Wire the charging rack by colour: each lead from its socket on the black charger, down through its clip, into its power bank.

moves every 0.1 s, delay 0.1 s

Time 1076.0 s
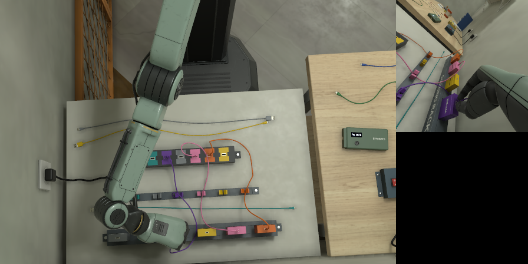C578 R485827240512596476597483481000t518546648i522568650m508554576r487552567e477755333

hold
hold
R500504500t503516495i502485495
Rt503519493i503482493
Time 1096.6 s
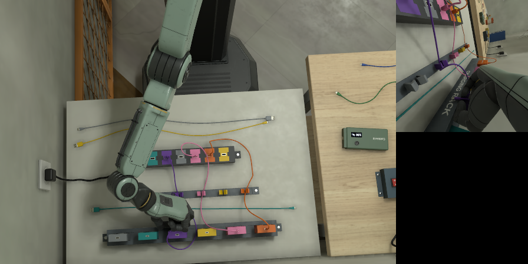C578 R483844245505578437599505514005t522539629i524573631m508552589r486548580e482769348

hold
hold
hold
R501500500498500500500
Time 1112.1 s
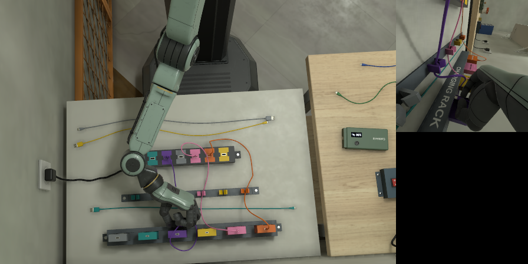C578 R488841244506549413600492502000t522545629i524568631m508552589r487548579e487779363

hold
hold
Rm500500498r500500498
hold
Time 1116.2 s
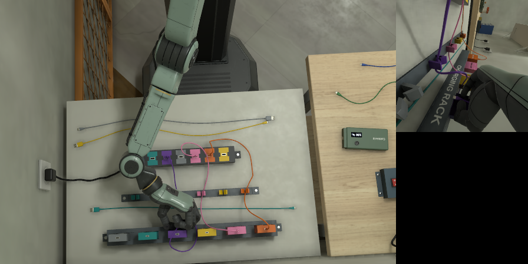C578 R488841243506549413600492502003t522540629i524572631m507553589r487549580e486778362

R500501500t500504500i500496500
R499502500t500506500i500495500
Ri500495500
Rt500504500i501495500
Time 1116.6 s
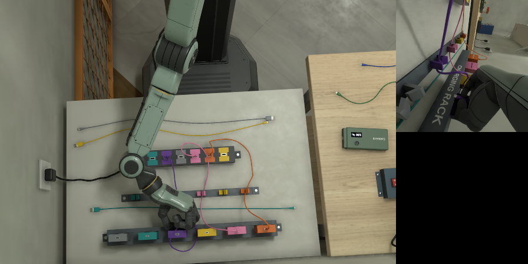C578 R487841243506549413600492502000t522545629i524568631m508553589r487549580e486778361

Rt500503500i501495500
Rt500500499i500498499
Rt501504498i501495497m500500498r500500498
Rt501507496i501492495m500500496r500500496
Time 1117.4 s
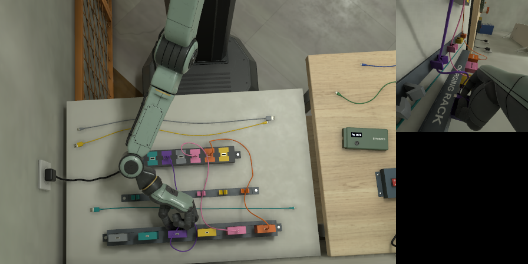C578 R487841243506549413600492502000t523547628i525565631m508553583r487549574e486778361

Rm500500496r500501497
hold
Rm500500496r500501497
hold
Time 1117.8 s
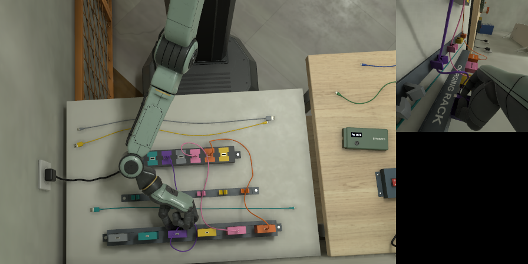C578 R487841243506549413600492502000t523547628i525565631m508553579r487550571e486778361

Rm500500497r500501497
Rm500501497
hold
R500499501r500501499
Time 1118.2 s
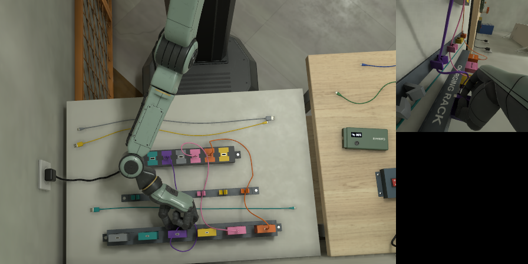C578 R487841243506549413600492502000t523547628i525565631m508554576r486551568e486778361

R500496502
R499491503500500499500
R499487503500499499500
R498483501500499498500
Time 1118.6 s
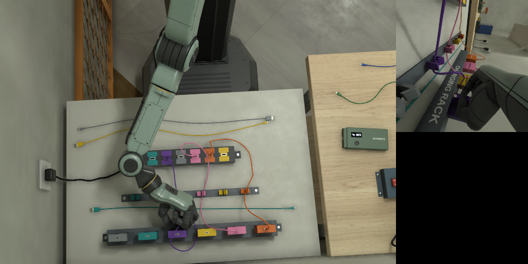C578 R487837244507549413600491503000t523547628i525565631m508554575r486552568e486779363

R498479500500498498500
R498478500500498498500
R498479500500498497500
R498482497
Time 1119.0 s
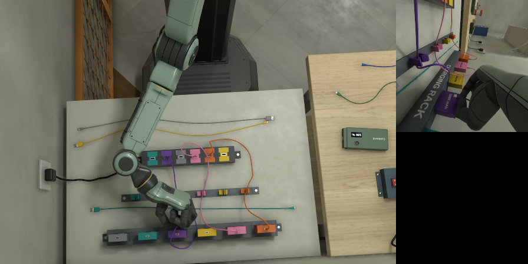C578 R486829244511549414599488505000t523547628i525565631m508554575r486552568e486779364

R498486493500499498500
R498493488500499499500
R498499484
R499501485
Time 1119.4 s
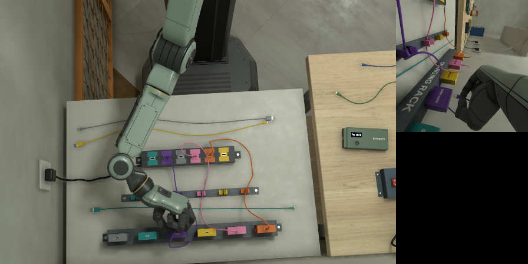C578 R485825239512549414599486506000t523547628i525565631m508554575r486552568e484776359

R499502490
R499503495
R500502497
hold
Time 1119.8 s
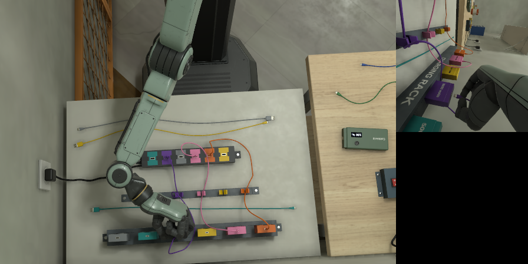C578 R485826236512549414599486506000t523547628i525565631m508554575r486552568e482774355

hold
hold
R500501498502500500500t500506497
R500501495504500501500i501494497
R500500492506501501500t500505497
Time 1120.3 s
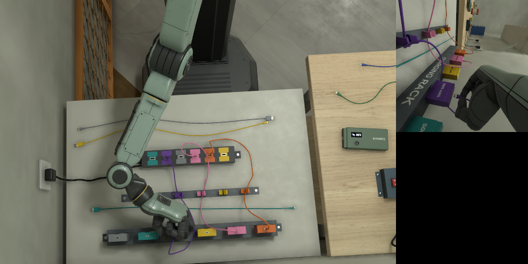C578 R485826235512551415599487506000t522547628i525565631m508554575r486552568e482773354

R501501492507501501500t501505498i501495498
R501503494
R501504497502500500500t501505498
R500504500
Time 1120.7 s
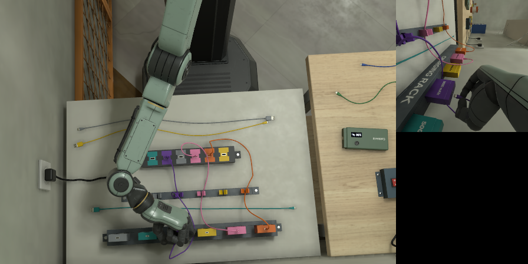C578 R485828232511557419599487504000t522546629i525565631m508554575r486552568e481770350

R500502502
R500501502
R500500502
R500500502
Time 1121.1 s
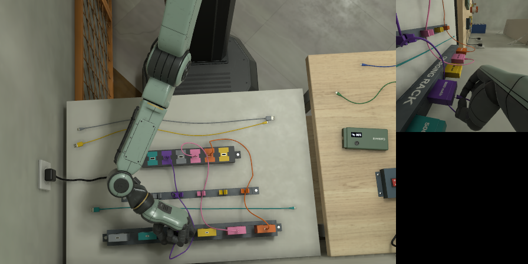C578 R485829233511558419599487504000t522546629i525565631m508554575r486552568e482771350

R500500503
R500500503
R500500503
hold
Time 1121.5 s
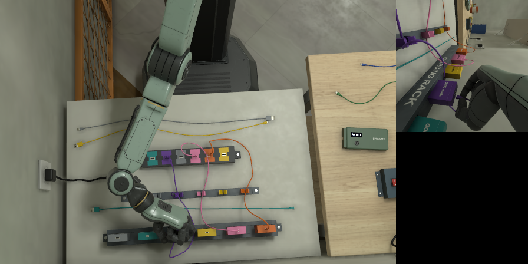C578 R485829234511558419599487504000t522546629i525565631m508554575r486552568e482772352

R500500501
R500499501
hold
hold
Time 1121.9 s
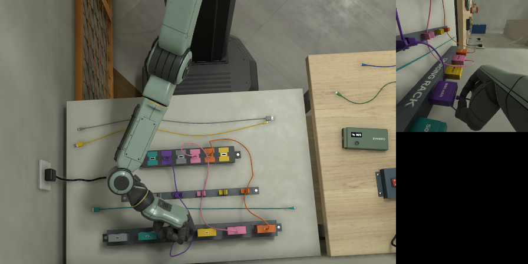C578 R485829235511558419599487504000t522546629i525565631m508554575r486552568e482772352

hold
R500500500
hold
R500500499
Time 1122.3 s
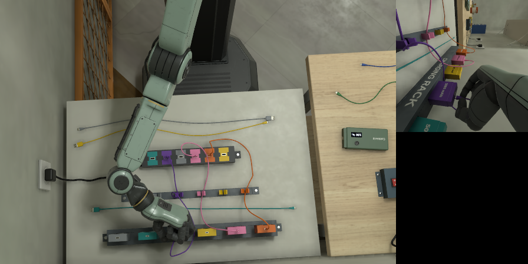C578 R485829235511557419599487504000t522546629i525565631m508554575r486552568e482772352

hold
R500499499
R500498498
R500497498
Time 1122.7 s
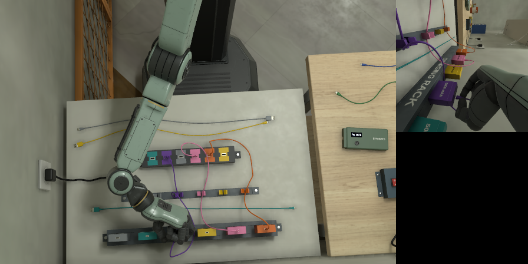C578 R485828234511557419599487504000t522546629i525565631m508554575r486552568e482771351

R500496500
R501496501
R500497500
R500498500
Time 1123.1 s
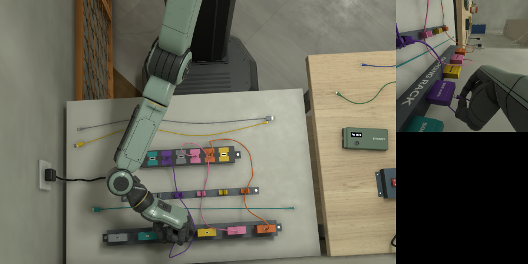C578 R485827234511558419599487504000t522546629i525565631m508554575r486552568e482772352

hold
hold
hold
R500500501498500500500
R500500503496501500500
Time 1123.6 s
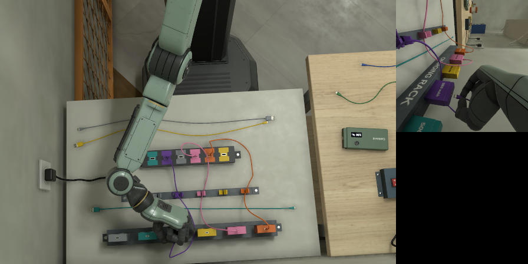C578 R485826234511557418599487504000t522546629i525565631m508554575r486552568e482772352

R499501505495501499500
R499501507494501499500
R499501506493501499500
R500501505493501499500
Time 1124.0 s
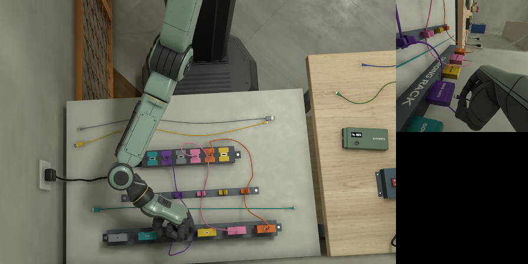C578 R485827236510550414599486504000t522546629i525565631m508554575r486552568e483775357

R500501503
R500501501498500500500
hold
hold
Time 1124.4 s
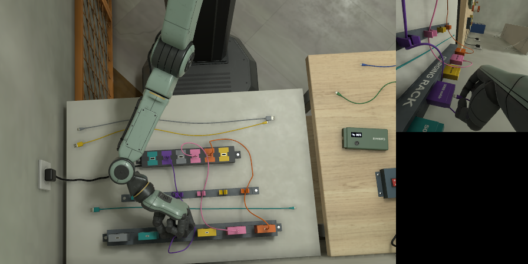C578 R485827237510545411599486504000t522546629i525565631m508554575r486552568e483776358

hold
R500500500503500500500
R501500498506500500500
R501500496508501500500
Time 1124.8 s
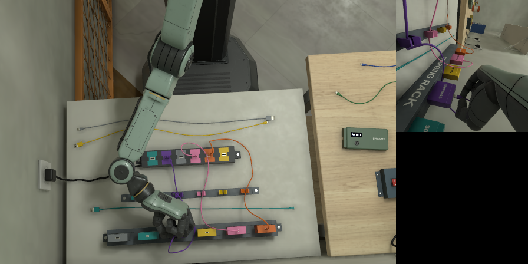C578 R485827237510548413599486503000t522546629i525565631m508554575r486552568e483775357

R501500496509501500500
R501500497506500500500
R501500499503500500500
hold
